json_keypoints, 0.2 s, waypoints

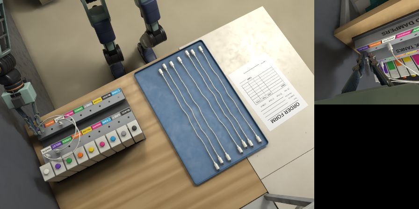R 443 -546 79, 70 -10 -70, 14 99 0, 12. Base. Camera 827 -225 1160, -23 12 -96, 45 89 0
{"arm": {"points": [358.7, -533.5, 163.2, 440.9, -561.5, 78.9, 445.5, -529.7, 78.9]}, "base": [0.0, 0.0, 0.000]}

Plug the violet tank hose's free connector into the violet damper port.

{"arm": {"points": [358.7, -532.1, 143.2, 440.7, -553.6, 57.6, 443.6, -533.4, 57.7]}, "base": [0.1, 0.0, 0.000]}
